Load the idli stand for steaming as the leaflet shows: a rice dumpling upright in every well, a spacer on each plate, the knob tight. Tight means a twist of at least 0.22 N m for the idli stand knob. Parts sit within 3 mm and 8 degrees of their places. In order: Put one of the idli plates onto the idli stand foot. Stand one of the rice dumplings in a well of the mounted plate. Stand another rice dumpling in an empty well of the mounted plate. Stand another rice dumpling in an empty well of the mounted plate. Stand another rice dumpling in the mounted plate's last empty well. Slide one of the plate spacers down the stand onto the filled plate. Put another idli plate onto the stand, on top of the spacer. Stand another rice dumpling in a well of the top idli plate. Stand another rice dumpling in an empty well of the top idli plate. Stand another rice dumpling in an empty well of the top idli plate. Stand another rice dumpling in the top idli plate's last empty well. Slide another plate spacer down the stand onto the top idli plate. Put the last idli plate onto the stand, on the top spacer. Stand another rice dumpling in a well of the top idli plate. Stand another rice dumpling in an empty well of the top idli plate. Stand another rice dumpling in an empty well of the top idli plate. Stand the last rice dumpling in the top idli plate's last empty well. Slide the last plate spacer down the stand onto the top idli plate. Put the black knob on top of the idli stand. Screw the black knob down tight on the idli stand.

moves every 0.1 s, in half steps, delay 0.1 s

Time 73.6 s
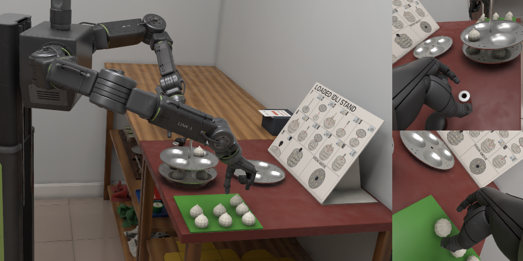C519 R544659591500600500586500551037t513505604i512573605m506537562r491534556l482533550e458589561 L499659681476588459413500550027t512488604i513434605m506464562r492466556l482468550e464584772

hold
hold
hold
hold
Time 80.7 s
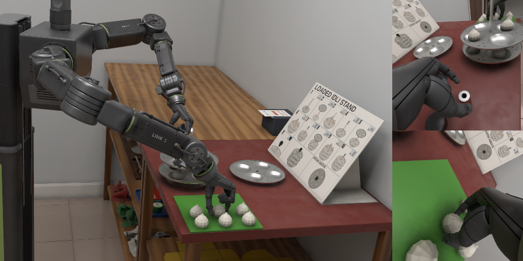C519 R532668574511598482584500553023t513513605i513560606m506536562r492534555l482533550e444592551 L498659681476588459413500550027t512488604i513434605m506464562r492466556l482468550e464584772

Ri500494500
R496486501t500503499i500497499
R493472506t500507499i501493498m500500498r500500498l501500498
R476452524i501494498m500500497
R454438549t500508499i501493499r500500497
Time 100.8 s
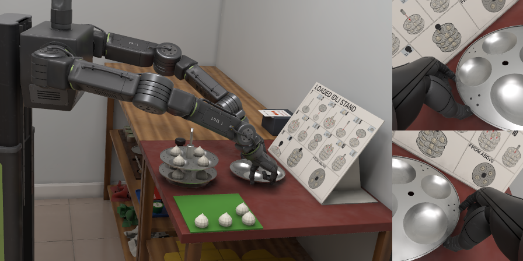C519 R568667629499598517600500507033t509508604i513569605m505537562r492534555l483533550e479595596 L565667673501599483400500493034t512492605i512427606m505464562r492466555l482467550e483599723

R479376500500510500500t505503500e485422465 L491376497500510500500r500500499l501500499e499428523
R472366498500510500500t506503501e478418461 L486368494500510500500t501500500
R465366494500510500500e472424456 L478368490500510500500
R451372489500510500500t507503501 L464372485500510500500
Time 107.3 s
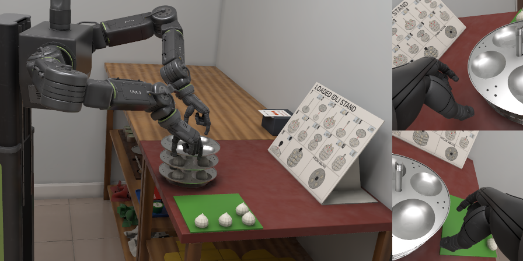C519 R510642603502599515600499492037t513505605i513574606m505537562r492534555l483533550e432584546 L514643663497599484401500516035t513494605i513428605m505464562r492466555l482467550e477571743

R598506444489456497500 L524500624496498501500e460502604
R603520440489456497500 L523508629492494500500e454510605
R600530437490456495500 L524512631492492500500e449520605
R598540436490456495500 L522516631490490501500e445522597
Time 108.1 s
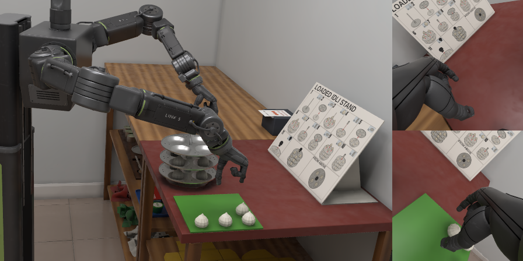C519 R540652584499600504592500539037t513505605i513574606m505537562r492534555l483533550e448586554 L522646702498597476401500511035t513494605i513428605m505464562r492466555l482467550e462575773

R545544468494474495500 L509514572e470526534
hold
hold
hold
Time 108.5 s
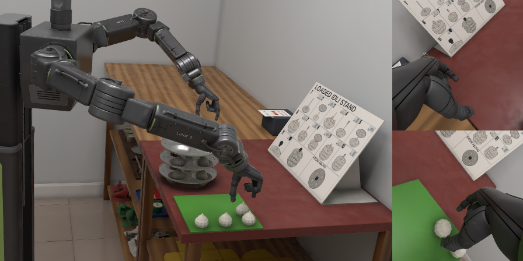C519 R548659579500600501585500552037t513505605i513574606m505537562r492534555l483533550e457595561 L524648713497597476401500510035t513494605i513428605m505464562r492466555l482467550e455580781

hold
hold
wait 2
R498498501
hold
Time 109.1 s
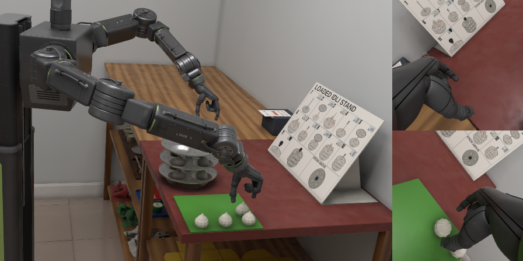C519 R548659578500600501585499552037t513505605i513574606m505537562r492534555l483533550e457595561 L524648713497597476400500510035t513494605i513428605m505464562r492466555l482467550e455580781

hold
R499500502
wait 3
R496516501t500503500i500496500 Lt500495500i500506500
R496534501498498501500
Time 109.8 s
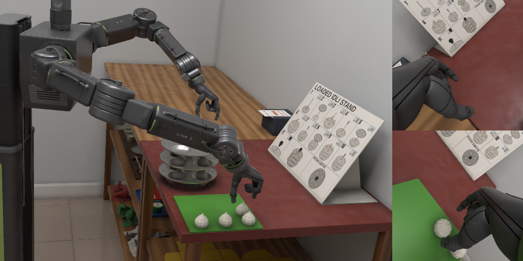C519 R548659579500600501585499552037t513505605i513573606m505537562r492534555l483533550e457596561 L524648713497597476400500510035t513494605i513428605m505464562r492466555l482467550e455580781

R496546501t500503500i500496500
R498546499t500503500i500496500 Lt500497500i500503500
R498532501t500503500i500496500 Lt500494500i500506500m500500498r500500498l500500498
Rt500503500i500495500 Lt500500499i500501500m500499500r499500500l500501500
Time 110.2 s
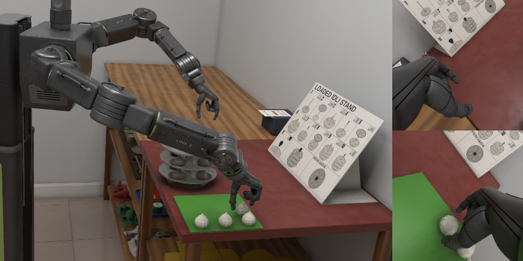C519 R548667579500600500585500553031t513509605i513568606m505537562r492534555l483533550e459600562 L524648713497597476400500510027t513488605i513434605m505464562r492466555l482467550e455580781

R496504501t500504500i500495500 Lt500501500i500498500m500500501r500500501l500500501
R496500501t500504500i500494500 Lt500502500i500497500r500500501l500500501
Rt500504500i500494500
Rt500504500i500494500
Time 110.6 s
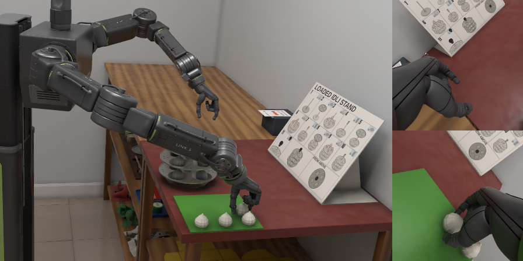C519 R548668579500600500585500553023t513513605i513562606m505537562r492534555l483533550e459600563 L524648713497597476400500510027t513488604i513434605m505464562r492466556l482467550e455580781

Rt500505500i500494500
R498496501t500502499i500496499
R498486501t500506499i501493498m500500498r500500498l500500498
R496470501m500500497
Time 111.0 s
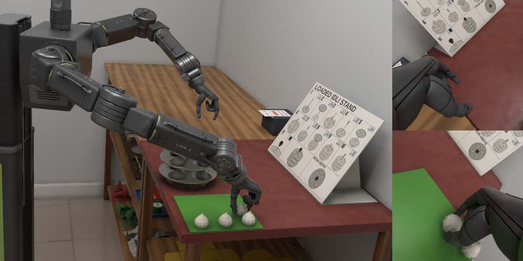C519 R548668579500600500585500553020t513514604i513558605m505537562r492534555l483533550e459600563 L524648713497597476400500510027t513488604i513434605m505464563r492466556l482467550e455580781

R496436507t500508499i500493499r500500497l500500498
R492404515i500494499m500500497l500500498e490446486 Le503500497
R487382533500504500500m500500497r500500498l500500498
R480378554500508500500r500500498
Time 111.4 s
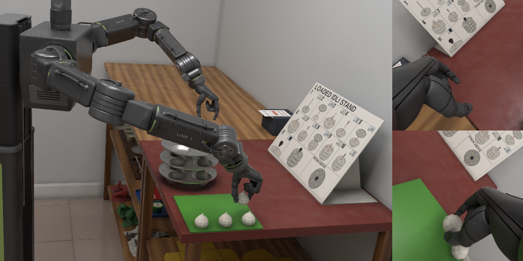C519 R547655581500600500585500552019t513516604i512558605m506537558r492533552l482533547e456592560 L524648713497597476400500510027t513488604i513434605m505464563r492466556l482467550e455580781

R472392581500514500500
R465410602500518500500m500500499r500501498l500501499
R460436620500520500500e497432509
R455456630501520502500e508438521
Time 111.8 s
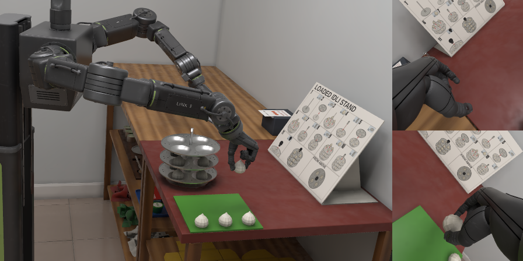C519 R542639595501600499590500544018t513516604i512557605m506537556r492534550l482534546e453581559 L524648713497597476400500510027t513488604i513434605m505464563r492466556l482467550e455580781

R453474637501520502500
R451484637501520502500e527466534
R449490638502520499500e532476538
R444494635502520499500
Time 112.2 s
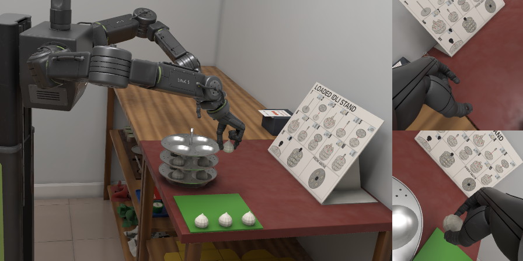C519 R535636618500600499594501534018t513517604i512557605m506537556r492534550l482534546e456573563 L524648713497597476400500510027t513488604i513434605m505464563r492466556l482467550e455580781

R435502627502516499500
R428510617502512499500
R421526592
R422536567e521504523
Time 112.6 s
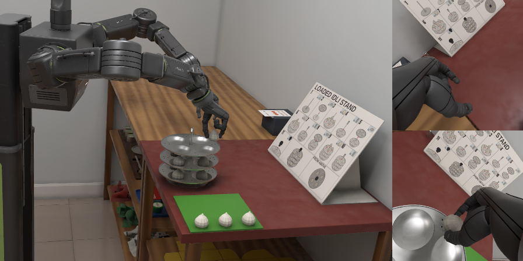C519 R524637638500600499596500526017t513517604i512557605m506537556r492534550l482534546e462571570 L524648713497597476400500510027t513488604i513434605m505464563r492466556l482467550e455580781

R442530536
hold
hold
hold
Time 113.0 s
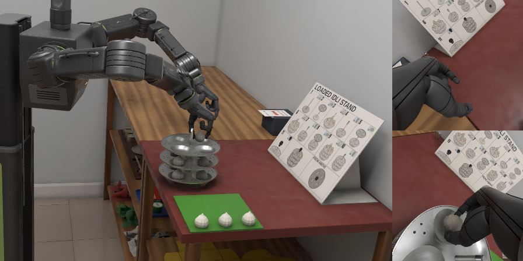C519 R517641642501600499597500526017t513517604i512557605m506537556r492534550l482534546e463572571 L524648713497597476400500510027t513488604i513434605m505464563r492466556l482467550e455580781

hold
hold
Rt500506499i501493498r500501499l500500499
hold
hold
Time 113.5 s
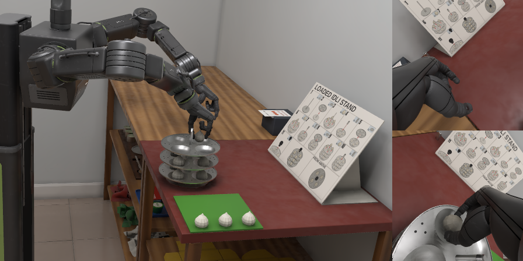C519 R517641642500600500597500526017t513517604i512556605m506537556r492535549l482534545e463572571 L524648713497597476400500510027t513488604i513434605m505464563r492466556l482467550e455580781

R499500498
hold
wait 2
R498506499t500505499i500496499
R500510500t500502500i500499500
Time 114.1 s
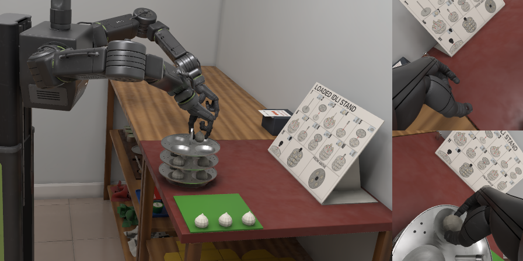C519 R517642642500600500597500526017t513517604i513556605m506537556r492535549l482534545e463572571 L524648713497597476400500510027t513488604i513434605m505464563r492466556l482467550e455580781

R500508500t500499500i500501500
R500498500t500498500i500501500
R498486501t500498500i500502500
R498474499t500497500i500502500
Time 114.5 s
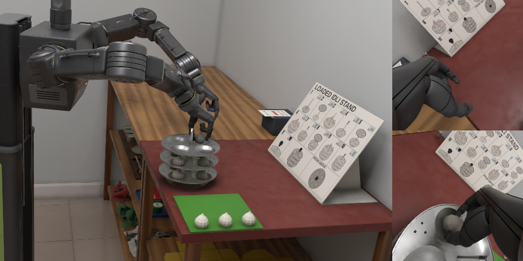C519 R517643642500600500597500526019t512515604i512558605m506537556r492535549l482534545e463573571 L524648713497597476400500510027t513488604i513434605m505464563r492466556l482467550e455580781

R498462499t500494500i500508500m500500502r500500502l500500501
R503454497t500489500i500514500m500500504r500499504l500500502
R533456484t500492500m500500505l500500503
R566462468r500499504e500488506
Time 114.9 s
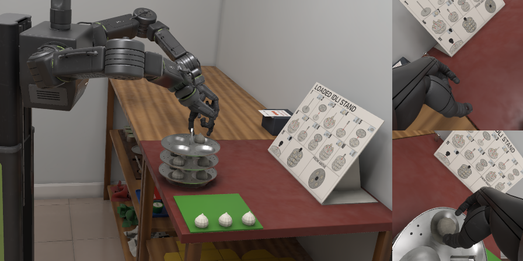C519 R518637642500600500597500526032t512507604i512568605m506536559r492535552l482534546e462570571 L524648713497597476400500510027t513488604i513434605m505464563r492466556l482467550e455580781

R589476449t500499500i500503500
R593490433m500500501r500500502l501499503
R578504412500496500500
R558516391499492498500
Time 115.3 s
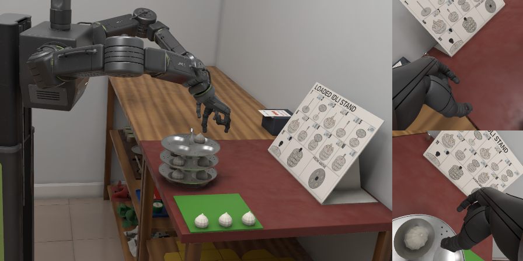C519 R532633634499600500596501526037t512505604i512573605m506536562r492534555l482533549e462571570 L524648713497597476400500510027t513488604i513434605m505464563r492466556l482467550e455580781

R535526377499488498500e469534453
R518532370499486498500e462536449
R507534369499484498500e458538448
R499538369500484500500e456542450
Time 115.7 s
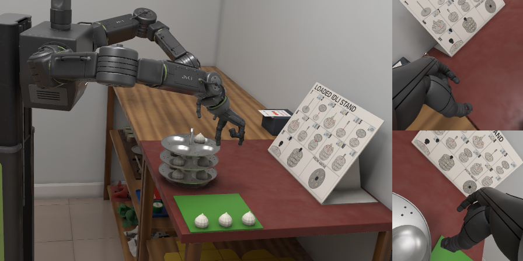C519 R538637614500600500594500533037t512505604i512573605m506536562r492534555l482533550e456577562 L524648713497597476400500510027t513488604i513434605m505464563r492466556l482467550e455580781

R493538369500484500500e457546454
R489540370500484500500e459546460
R487540370500484500500e461544466
R487542370500484500500e469544474
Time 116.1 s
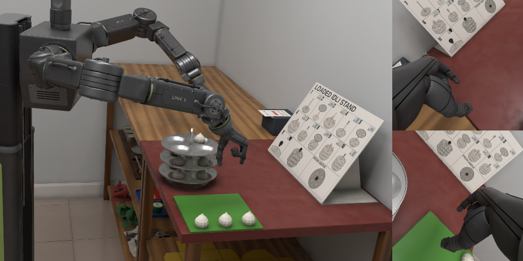C519 R538644593500600500591500542037t512505604i512573605m506536562r492534555l482533550e448584554 L524648713497597476400500510027t513488604i513434605m505464563r492466556l482467550e455580781

R486546373499484498500e473544479
R487550379499484498500e486544487
R487558391499486498500
R488560410498488501500
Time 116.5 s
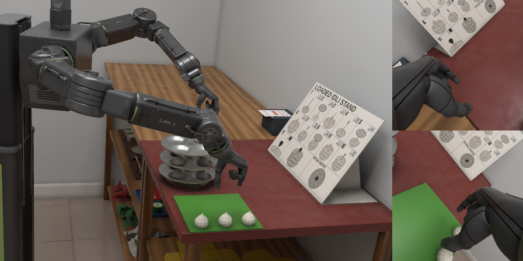C519 R536651574500600501587500549037t512505604i512573605m506536562r492534555l482533550e445590552 L524648713497597476400500510027t513488604i513434605m505464563r492466556l482467550e455580781

R491544442
hold
R498506492
hold
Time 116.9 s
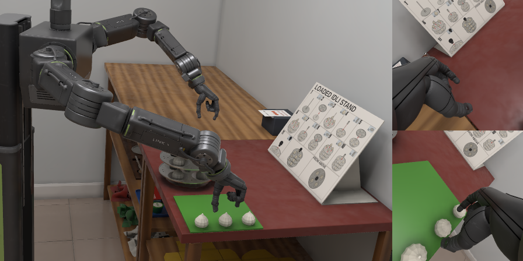C519 R535659562499600500585500553037t512505604i512573605m506536562r492534555l482533550e445595552 L524648713497597476400500510027t513488604i513434605m505464563r492466556l482467550e455580781

R498498501499500498500
hold
hold
hold
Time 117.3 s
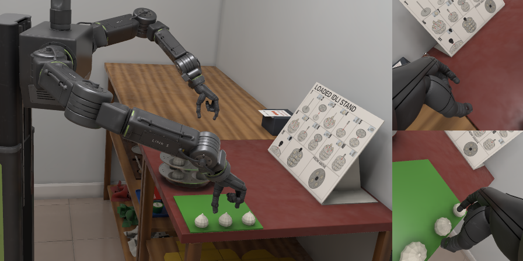C519 R535659562500600500585500553037t512505604i512573605m506536562r492534555l482533550e445595552 L524648713497597476400500510027t513488604i513434605m505464563r492466556l482467550e455580781

hold
hold
R499496504
hold
hold
R497498503
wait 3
R498518501t500505500i500494500
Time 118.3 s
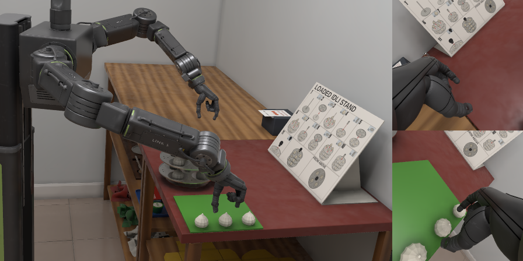C519 R535659562500600500585500553037t512505604i512573605m506536562r492534555l482533550e445595552 L524648713497597476400500510027t513488604i513434605m505464563r492466556l482467550e455580781

R498536501500498500500
R499550502t500505500
R499548502t500504500i500495500
R498534501t500504500i500495500
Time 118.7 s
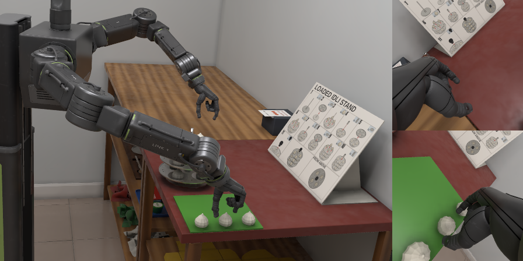C519 R535665562500600500584500554030t512510604i512567605m506536562r492534555l482533550e447598553 L524648713497597476400500510027t513488604i513434605m505464563r492466556l482467550e455580781

R498516501t500504500i500495500
Rt500504500i500495500
Rt500504500i500495500
Rt500504500i500495500
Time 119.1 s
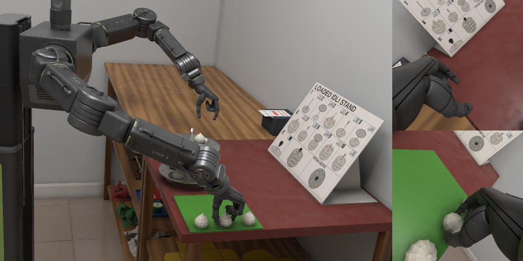C519 R535668562500600500584500554023t512514604i512562605m506536562r492534555l482533550e447600553 L524648713497597476400500510027t513488604i513434605m505464563r492466556l482467550e455580781

Rt500501500i501500500
Rt501504499i501496499l500500499
Rt501506499i501494499m500500498r500500498l500500498
R498486501i500493499m500500497
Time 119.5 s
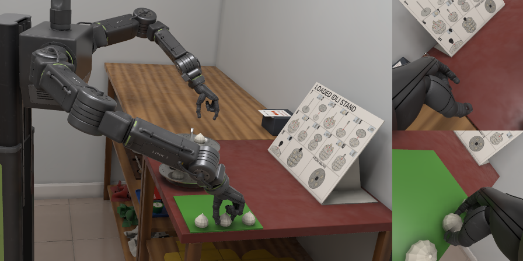C519 R535668562500600500584500554020t513516604i513560605m506536562r492534555l482533549e447600553 L524648713497597476400500510027t513488604i513434605m505464563r492466556l482467550e455580781

R495470504r500500498l500500498
R488444516t500506499m500500497r500500498l500500498e484466488
R477422534m500500497r500500498
R461408559t500507499r500500498l500500498
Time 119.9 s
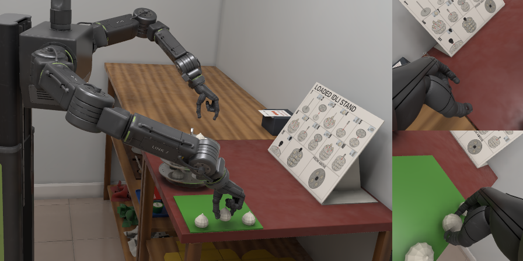C519 R534661564500600500584500554019t513516604i512559605m506537558r492534552l482533547e444595551 L524648713497597476400500510027t513488604i513434605m505464563r492466556l482467550e455580781

R450406577501502502500
R442412592501508502500
R438420600501516502500t500505500i501494499m500501499r499501499l500501499
R434432607500520500500
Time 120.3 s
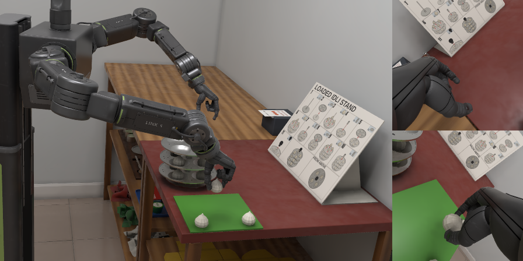C519 R527648576500600500586500552018t513517604i512559605m506537556r492534551l482533546e438590548 L524648713497597476400500510027t513488604i513434605m505464563r492466556l482467550e455580781

R431444614500522500500
R431460620500522500500e489482497
R432474624502522499500e506480505
R433490626502522499500t501507499i501494499r500500499
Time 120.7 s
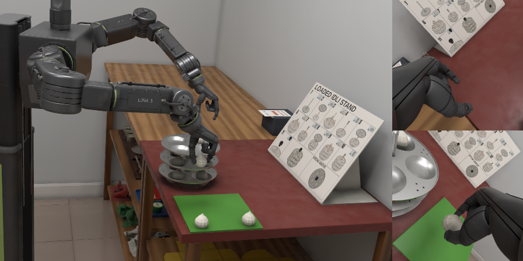C519 R514639597500600499592500539018t513517605i513558605m506537556r491535550l482534545e432585546 L524648713497597476401500510027t513488604i513434605m505464563r492466556l482467550e455580781

R435500626502522499500
R440510616502520501500
R448516601502516501500
R463514567502510501500
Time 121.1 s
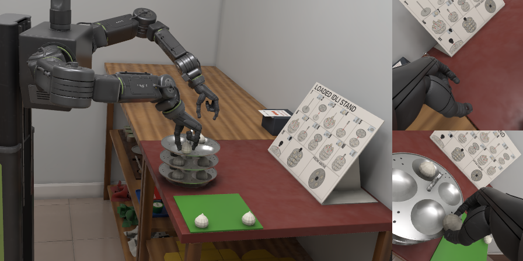C519 R505640616500600499596500528017t513518605i513558605m506537556r491535549l482534545e438583549 L524648713497597476400500510027t513488604i513434605m505464563r492466556l482467550e455580781

R479508535
R491502513
hold
R498498501500500500500
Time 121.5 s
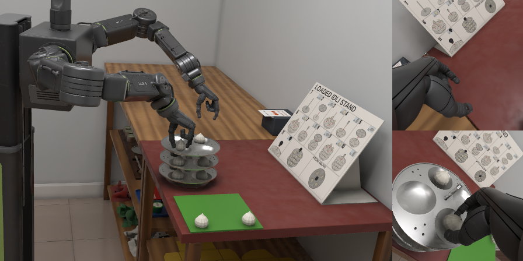C519 R502642621500600500597500526017t513518605i513558605m506537556r491535549l482534545e441583550 L524648713497597476400500510027t513488604i513434605m505464563r492466556l482467550e455580781

hold
R500502500t500503499i500497499
R500510500t500499500i500501500
R501510498
R499504498t500498500i500502500
